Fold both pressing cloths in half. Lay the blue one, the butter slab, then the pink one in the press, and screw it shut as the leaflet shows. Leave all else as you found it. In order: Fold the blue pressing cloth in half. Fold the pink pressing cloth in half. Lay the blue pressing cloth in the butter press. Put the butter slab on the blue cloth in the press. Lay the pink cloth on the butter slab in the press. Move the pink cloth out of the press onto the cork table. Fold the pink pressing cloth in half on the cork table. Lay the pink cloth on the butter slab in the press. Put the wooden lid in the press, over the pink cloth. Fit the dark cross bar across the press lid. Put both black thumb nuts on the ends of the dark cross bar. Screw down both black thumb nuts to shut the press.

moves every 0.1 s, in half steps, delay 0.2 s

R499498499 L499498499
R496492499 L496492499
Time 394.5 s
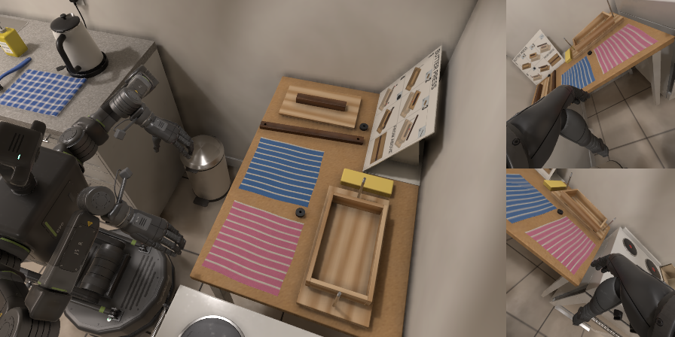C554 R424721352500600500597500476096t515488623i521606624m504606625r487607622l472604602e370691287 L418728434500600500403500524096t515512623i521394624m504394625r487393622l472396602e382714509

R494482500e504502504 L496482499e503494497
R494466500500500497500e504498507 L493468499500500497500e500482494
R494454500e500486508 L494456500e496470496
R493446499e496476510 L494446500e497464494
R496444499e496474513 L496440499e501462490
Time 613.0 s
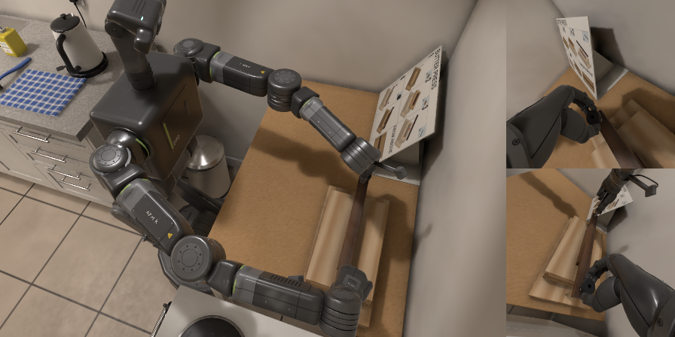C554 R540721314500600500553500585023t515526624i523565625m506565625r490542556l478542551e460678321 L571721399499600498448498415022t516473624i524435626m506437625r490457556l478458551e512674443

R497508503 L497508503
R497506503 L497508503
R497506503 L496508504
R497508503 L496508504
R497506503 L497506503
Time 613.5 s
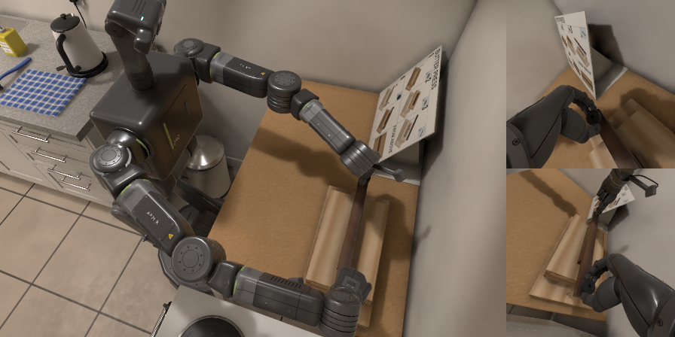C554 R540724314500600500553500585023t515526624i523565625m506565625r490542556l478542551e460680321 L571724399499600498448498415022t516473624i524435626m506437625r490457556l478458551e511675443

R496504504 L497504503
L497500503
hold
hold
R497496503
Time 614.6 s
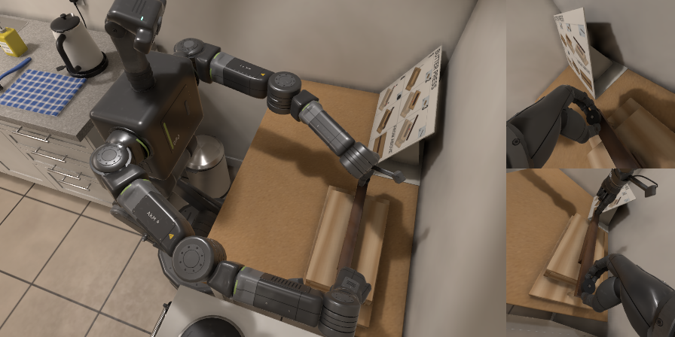C554 R541726314500600500553500585023t515526624i523565625m506565625r490542556l478542551e460680321 L571726399499600498447498415022t516473624i524435625m506437625r490457556l478458551e511676443

R497500503500568500500 L499500504499570499500
R497502503500576500500 L499500504499580499500
R497502503500584500500e437498461 L500500503500590500500e525498594
R497500503500590500500 L500500503497596500500
R497502503500592500500 L499500501497596500500
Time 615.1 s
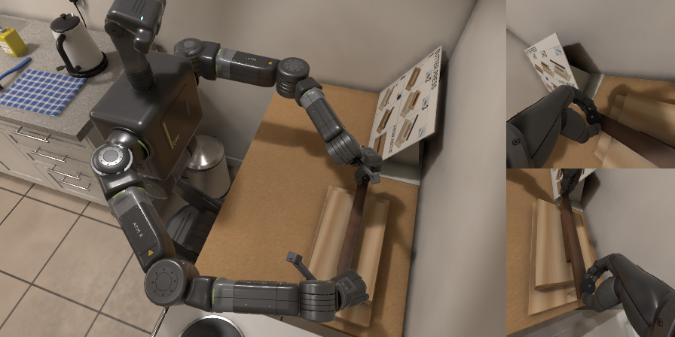C554 R541726314500600500589500546023t514527624i524565625m506565625r490542556l478542551e446685311 L571726399500600498411499455022t516473624i524435625m506437625r490457556l478458551e519678461

R497502503500592500500e487500493 L499500501499594499500e508504583
R497502503500592500500t505520494i498490497 L499500501499596499500
R497502503500598500500 L499500501499602499500
R497500503499598501500 L499500501497602497500e499504552
R497500503499592501500 L499500501497594497500t500479494
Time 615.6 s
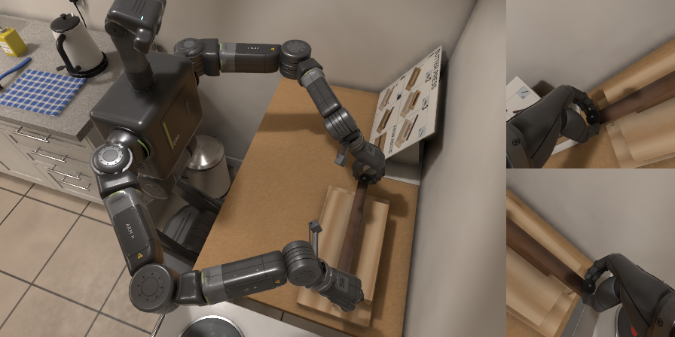C554 R541726314500600501595500469023t515527624i524565625m507565625r490542556l478542551e439683307 L572726399499600499407499536022t516473624i524435625m506437625r490457556l478458551e522678482

R497500503499586501500 L499500501499588499500
R497500503499582501500 L499500501497584500500
R499500501499584501500e567496549 L499500501499586499500
R499500501499582501500 L499500501499584499500
R497500503499574501500 L499500501499576499500
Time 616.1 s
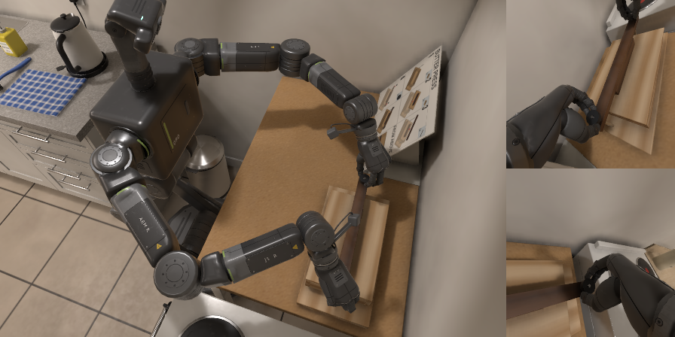C554 R540726314501600500547500412023t516527624i524565625m506565625r490542556l478542551e450684313 L572726399499600498460501592022t515473624i524435625m506437626r490457556l478458551e522681488

R497500503499560501500 L499500501499562499500
R499500501501554501500 L499500501500556497500
R499500501501552501500 L499500501500554497500
R497500503500544500500t501511497i499494498m500494498 L499500501499544499500t501488497i499508498m500506498
R497500503499526501500t500501500i500499500m500499500 L499500501500526500500t500499500i500501500m500501500
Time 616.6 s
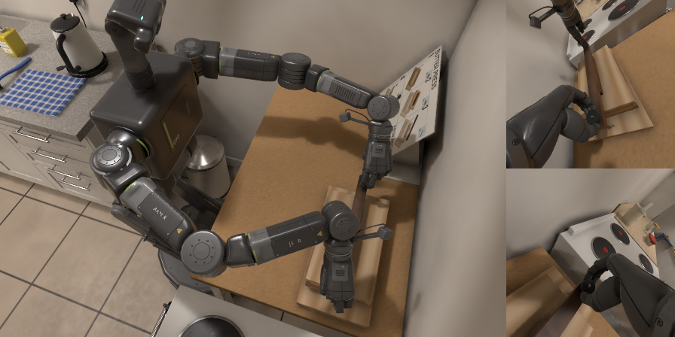C554 R540726314500600501491501400023t516527624i524565625m506565625r490542556l478542551e463683325 L572726398499600498519502598022t515473624i524435625m506437626r490457556l478458551e521682474

R499498501499502501500t500499500i500501500m500501500 L499498501501502499500t500501500i500499500m500499500
R497498503499476501500t500499500i500502500m500502500e487496482 L497496503501476499500t499501500i500498500m500498500
R499496504500460500500t501499500i500503500m500502500 L497496506501458499500t499501500i500497500m500497500
R497494506500454500500t500498500i500503500m500503500 L494494506500450500500t500502500i500497500m500497500e513512585
R496494504500454500500t500495500i500506500m500507500r500498502l500499501 L493492504499450501500t500507500i500493500m500490500r500501502l500501501e508504569
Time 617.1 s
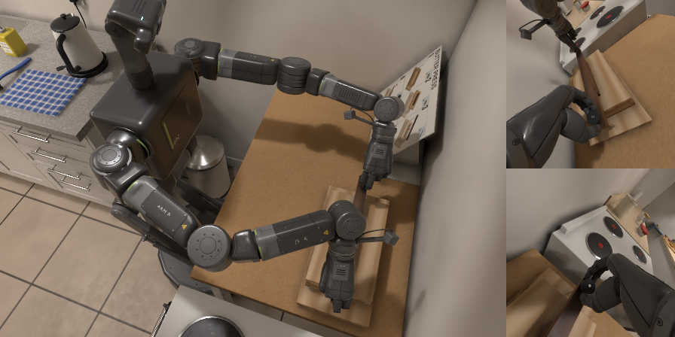C554 R540726314500600500487500401028t516524624i524567625m506567625r490542556l478542551e466683328 L572726398499600498523502597026t515476625i524433626m506435626r490457556l478458551e520681467

R496494501500446500500t499496500m500507500r500498506l501498505 L494492503499444501500t500505500i500494500m500492500r500502506l501502505e505496561
R499494501503432500500m500504500r500500505l500499504 L496494501499432501500t500503500i500496500r500501505l500501504
R499496501501422501500r500500503l501498504 L497498500501420501500r500501503l500501503
R497496500500420500500r500500502l501498503 L497498500500416503500r500500502l500500502
R497498500501420499500r500500502l501499503e441498460 L497496500500414503500
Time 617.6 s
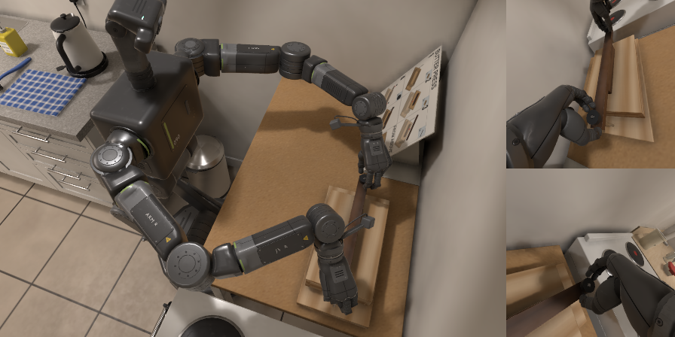C554 R540725315499600500536500407039t516520624i524573625m507574625r490541561l478540555e456683318 L571725399499600498472502596040t515481625i524426626m506426626r490459561l478460555e522681486

R497500500501418499500r500500502 L499498501500414503500r500500502l501500502e501486493
R499498501501412499500r500500502 L499496499501408501500r500500502
R499498501500406500500r500500502l500500501 L499498499501400501500r500500502l501500502
R499498499501404499500l500500501e473494485 L500496500500398500500r500500502
R499498499501408499500r500500502 L499498501501404501500
